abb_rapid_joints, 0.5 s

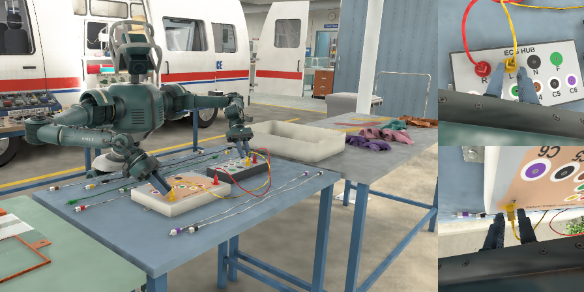R joints 80 68 -86 104 74 -41 16, 573 -290 71, 66 30 -69, -42 91 1, 22. L joints 87 61 -89 117 65 -60 43, 517 206 79, 56 -22 -80, -35 -94 2, 22. Torso joints 343. Base. Camera 1469 -1053 523, -64 73 -25, 75 66 2
T_ROB_R: MoveAbsJ [80.3,68.4,-86.0,103.7,73.8,-40.7,16.4], vmax, fine, tool0;
T_ROB_R: g_MoveTo 21.8;
T_ROB_L: MoveAbsJ [87.0,60.9,-88.9,117.2,64.8,-59.7,42.5], vmax, fine, tool0;
T_ROB_L: g_MoveTo 21.8;
Set_torso [342.9];
Set_base [0.0,0.0,0.0];

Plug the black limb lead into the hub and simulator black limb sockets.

T_ROB_R: MoveAbsJ [81.6,72.2,-84.7,107.5,75.9,-42.9,15.6], vmax, fine, tool0;
T_ROB_L: MoveAbsJ [88.9,63.7,-87.2,120.4,67.6,-62.3,41.9], vmax, fine, tool0;
Set_base [0.1,0.0,0.0];
